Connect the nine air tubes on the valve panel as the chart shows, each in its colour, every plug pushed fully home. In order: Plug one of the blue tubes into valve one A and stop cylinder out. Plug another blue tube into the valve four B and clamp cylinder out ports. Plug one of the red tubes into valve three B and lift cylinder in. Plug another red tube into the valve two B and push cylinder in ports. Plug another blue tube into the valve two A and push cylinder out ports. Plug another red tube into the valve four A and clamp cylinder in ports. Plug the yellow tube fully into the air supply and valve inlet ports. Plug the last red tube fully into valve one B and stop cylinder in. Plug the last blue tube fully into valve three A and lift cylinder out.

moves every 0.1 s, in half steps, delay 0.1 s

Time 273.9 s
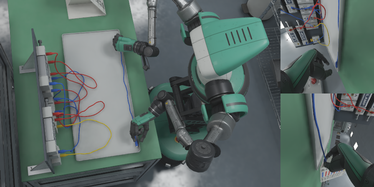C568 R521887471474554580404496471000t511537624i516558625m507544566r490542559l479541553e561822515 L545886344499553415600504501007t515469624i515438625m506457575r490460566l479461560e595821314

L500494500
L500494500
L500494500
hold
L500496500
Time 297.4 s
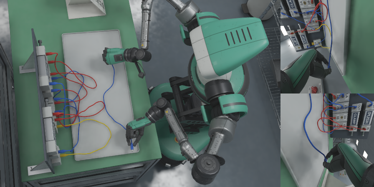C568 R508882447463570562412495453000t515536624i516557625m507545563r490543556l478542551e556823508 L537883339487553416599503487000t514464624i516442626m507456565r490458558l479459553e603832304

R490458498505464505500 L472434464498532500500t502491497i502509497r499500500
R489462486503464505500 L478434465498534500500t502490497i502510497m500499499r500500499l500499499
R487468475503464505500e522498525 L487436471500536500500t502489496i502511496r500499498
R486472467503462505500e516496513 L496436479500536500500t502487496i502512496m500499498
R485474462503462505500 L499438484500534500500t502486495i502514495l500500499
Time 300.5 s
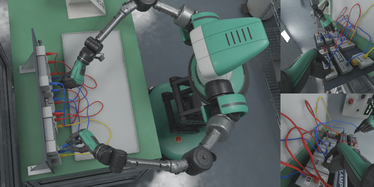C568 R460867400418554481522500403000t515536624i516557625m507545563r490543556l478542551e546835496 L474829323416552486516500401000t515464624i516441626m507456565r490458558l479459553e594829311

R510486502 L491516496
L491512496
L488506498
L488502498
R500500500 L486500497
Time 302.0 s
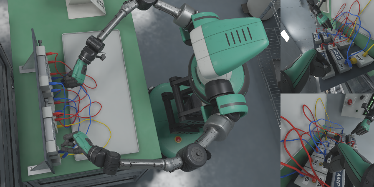C568 R461865400418554481522500403000t515536624i516557625m507545563r490543556l478542551e547834497 L468832322416552486516500401000t515460625i517447626m506457574r490460566l478461560e589830315

Lt501488495i502514495m501500497r500500497l501500497
Lt501495499i501505498
R500502500 Lm500500497r500500497l500500497
R494514499 Lt501496499m500500497r500500497l500500498
R489524496500502502500 Li501504499m500500497r500499498l500499498
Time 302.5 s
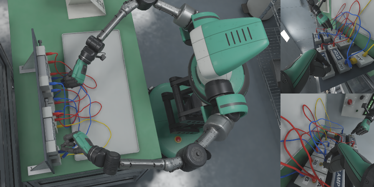C568 R461865400418554481522500403000t515536624i516557625m507545563r490543556l478542551e547834497 L469832322416552486516500401000t515459624i517448625m507457571r490460563l479461557e589830315

R487524495
R489516496500502502500 Lr500499499
R488510498
R488504498 Lt500497499
R488498498
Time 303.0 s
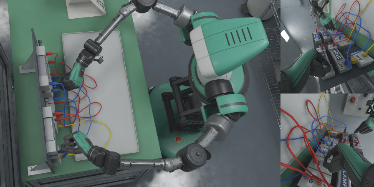C568 R458870399417553482521500402000t515536624i516557625m507545563r490543556l478542551e546837494 L469832322416552486516500401000t515459624i517448626m507457568r490459561l479460555e589830315

R488498498
hold
R498498500
hold
hold
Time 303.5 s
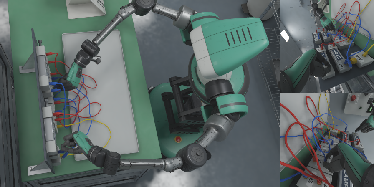C568 R456871398417553482521500402000t515535624i516557625m507545563r490543556l478542551e545839492 L469832322416552486516500401000t515460624i517448626m507457568r490459561l479460555e589830315

R498500500500500498500
R496498499t501513496i503486495
R494498499500502498500
R494500501
R494502501 L498500500i500503499
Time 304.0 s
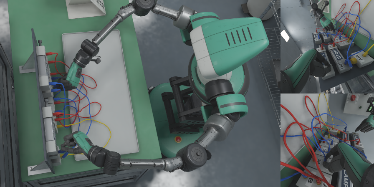C568 R456870398418554483520499402000t516535624i517557625m507545563r490543556l478542551e545839492 L469832322416552486516500401000t515460624i517448626m507457568r490459561l479460555e589830315

R492502500
Li501503499
hold
hold
hold
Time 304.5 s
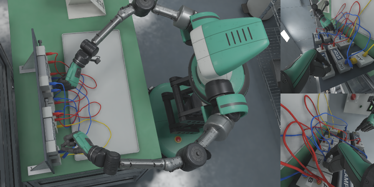C568 R455870398418555483520500402000t516535624i518557625m507545563r490543556l478542551e544839491 L469832322416552486516500401000t515459624i517448626m507457568r490459561l479460555e589830315

R494500499
R492500498500502498500
R490500498
R490502500500502498500 L498502500
R490502500
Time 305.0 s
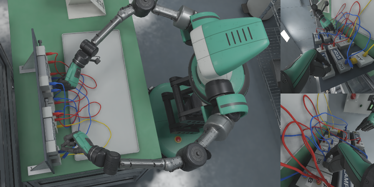C568 R455870398418555484519500402000t517535624i518557625m507545563r490543556l478542551e544839490 L469832322416552486516500401000t515459624i518448626m507457568r490459561l479460555e589830315

hold
hold
hold
hold
hold
L494502499
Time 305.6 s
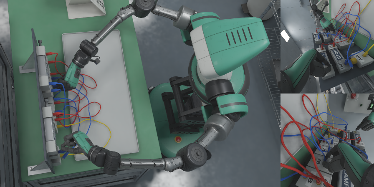C568 R455870398419556484519500402000t517535624i518557625m507545563r490543556l478542551e544839490 L469832322416552486516500401000t515459624i518448626m507457568r490459561l479460555e588830315

hold
L496504501
L498502502
hold
Rt500510497i501489496
R496502501t500503499i500496499 L498500500t500497499
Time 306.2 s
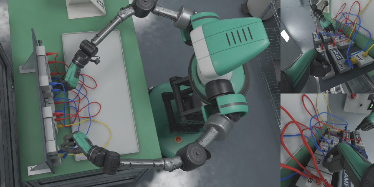C568 R454870398419556484519500402000t517535624i518557625m507545563r490543556l478542551e544839490 L468832322416552486516500401000t515459624i518448626m507457568r490459561l479460555e588831315

R498500502t500499500i500501500 L500500500
R500500500t500499500i500501500
R504500501t500498500i500502500
R513502505499500504500t500498500i500502500
R523504509499500506500t500497500i500503500e510478522 L502498500
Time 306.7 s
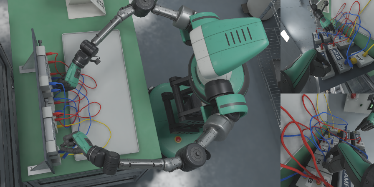C568 R455870398418556484519500402004t517533624i518559626m507545563r490543556l478542551e544838490 L468833322416552486516500401000t515459624i518448626m507457568r490459561l479460555e588831315

R519504506499500506500t500498500
R509502504i500502500m500500501r500499501l500500501
Rt499500500i499502500m500499505r500498504l501498503
Ri498501500m500498507r500499503l501497504
Rm500499507r500498506l500499504
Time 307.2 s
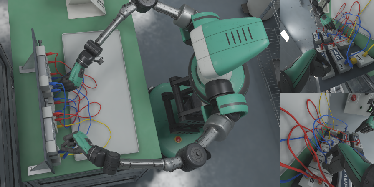C568 R458871399417553484519500402007t517531624i517563626m507544566r490542558l478541553e546835494 L468833322416552486516500401000t515459624i518448626m507457568r490459561l479460555e589830315

Rt499500500m500500503r500499504l500499503
Rm500500502r500500504
Ri499500500m499500502r500500502l501500502
Rr500500502l501500502 L502498500
Rm500500502r500500502 L504496501
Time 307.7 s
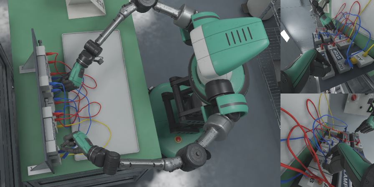C568 R458871399417553484519499402007t515531624i515563626m506543572r490541564l479539557e546835494 L468833322416552486516500401000t515459624i518448626m507457568r490459561l479460555e589830315

Rm500500502r500500502l500500502
hold
Rm500501501
hold
R500498498t500505500i501493500
R501496496
R501494496t500505500i501493500
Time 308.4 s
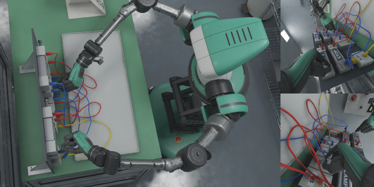C568 R458871399417553484519500402006t515532624i515562626m506544574r490541566l478539560e546835494 L469832322416552486516500401000t515459624i518448626m507457568r490459561l479460555e589830315

Rt500505500i501493500
Rt500504500i501494499
Rt500502499
Rt500507497i501491497m500500498r500500498l501500498
R496500499t500514495i502485494m500500497r500500497 L500500500
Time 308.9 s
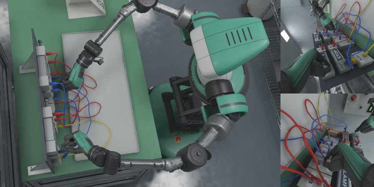C568 R458870398417553484519500402000t516536625i516555626m506544574r490541566l478539560e546835493 L469832322416552486516500401000t515459624i518448626m507457568r490459561l479460555e589830315

R496500499t501516495i503484494m500500497l501500497
R496498501m500500497r500500497
Rm500500497r500500497l501500497
Rm500500497r500500497
Rt500514495m500500497r500500497l500500498
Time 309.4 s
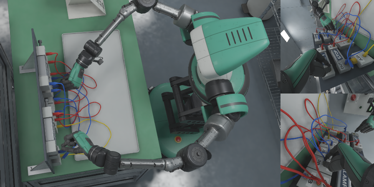C568 R458870398417553484519499402000t517537624i519554626m506544570r490541562l479539556e546835493 L469832322416552486516500401000t515459624i518448626m507457568r490459561l479460555e589830315

Rm500500497r500500497l500500498
hold
Rm500500497r500501498l500501498 L498500500
hold
L498502500t500498499
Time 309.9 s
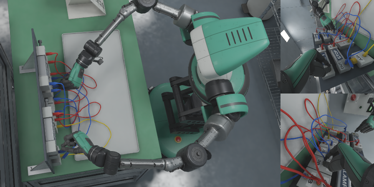C568 R458870398417553484519499402000t517537624i519554626m506544565r490541558l479540552e546835493 L469832322416552486516500401000t515459624i518448626m507457568r490459561l479460555e589830315

Rm500501498r499501499l500501499
hold
hold
R494502501r500501499l500501499 Lt500497499
R489502502 L498500500
R485500501
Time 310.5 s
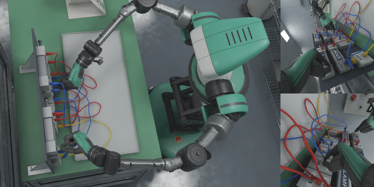C568 R458870398417553484519499402000t517537624i519554626m506545562r490542556l478542551e546835493 L469832322416552486516500401000t515460624i518448626m507457568r490459561l479460555e589830315

R481502502 L496502499
R479502502
R479504502 L494504501
hold
R485504501
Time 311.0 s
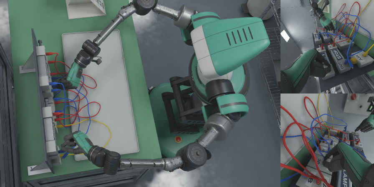C568 R456870398417553484519499402000t517537624i519554626m506545562r490543556l478542551e545837492 L468832322416552486516500401000t515460624i518448626m507457568r490459561l479460555e588830315

hold
hold
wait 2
L494504499
L492506498
L492506498
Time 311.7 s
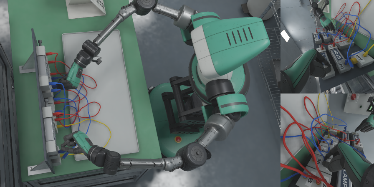C568 R456870398417553484519499402000t518537624i519554626m506545562r490543556l478542551e545837492 L468832322416552486516500401000t515460624i518448626m507457568r490459561l479460555e588831315

hold
hold
R496502501 L498500500
R506500501 L500500500
R506500501 L500500500
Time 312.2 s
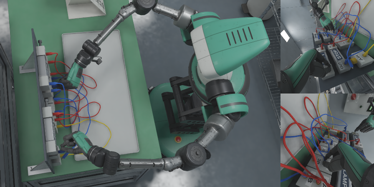C568 R456870398417553484519500402000t517537624i519554626m506545562r490543556l478542551e545837492 L468833322416552486516500401000t515460624i518448626m507457568r490459561l479460555e588831315

hold
hold
hold
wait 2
L504498501
L508496502i500504499
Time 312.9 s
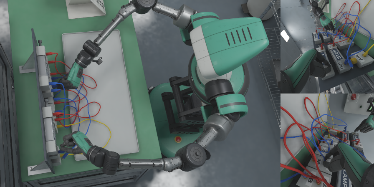C568 R457870399417553484519499402000t516537624i519553626m506545562r490543556l478542551e545836493 L468833322416552486516500401000t515460624i518448626m507457568r490459561l479460555e588831315

L508494502
L504496501
hold
hold
L504498501500498500500
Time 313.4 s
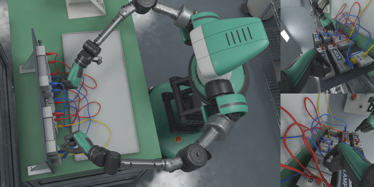C568 R457870399417553484519499402000t516537624i519553626m506545562r490543556l478542550e545836493 L469832322416552486516500401000t515460624i517449626m507457568r490459561l479460555e589830314

L519498506500486500500t501498499i500501499m500500501r500500501
L535500511500474500500t500504500i499495501m500500503r500500502l500500502
L538504514502466500500t500509500i498485502m500500505
L534508515502464500500t500509500i498484501m500500505r500500502
L526512515502464500500i498488500r500500502l500500502e545464490
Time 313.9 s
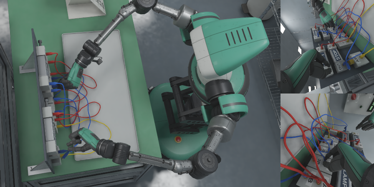C568 R457870399417553484519500402000t516537624i519553626m506545562r490543556l478542550e545836493 L475833324420552470535501406001t515466624i516443627m507457572r490459562l479460556e598828308

L520516514502464500500i499496498e532456502
L512520512502464500500r500500502
L508522514504466501500l500501501e504470513
L501532515504466501500r500500502e491486513
L497540514502468500500t500499500e479498512
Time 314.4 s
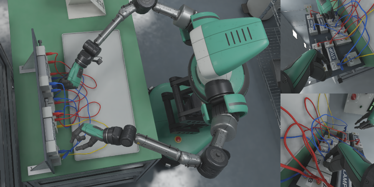C568 R457870399417553484519499402000t515537624i519553626m506545562r490543556l478542550e545836493 L479839326433553448563503422010t515471624i515436626m507457574r490459565l478460559e605819308

L492538511500478502500l501500501e476514506
L493530505500488502500
L498518502
hold
hold
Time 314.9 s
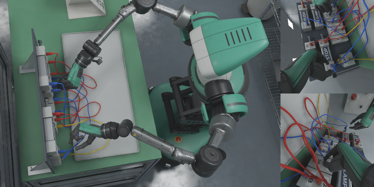C568 R457870399417553484519500402000t515537624i519553626m506545562r490543556l478542550e545836493 L478847328441553439573503432009t515470624i515436626m507457574r490459566l479461560e601821310

L498514498
L497528495
L497530493502500500500
L497524495
L498516498
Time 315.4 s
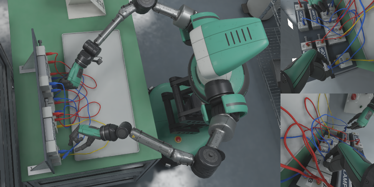C568 R457870399417553484519499402000t515537624i519553626m506545562r490543556l478542551e545836493 L477852327441553440573504432009t515470624i515436626m507457574r490459566l479461560e601823309

L500510500
L502504500
L502502500
hold
hold
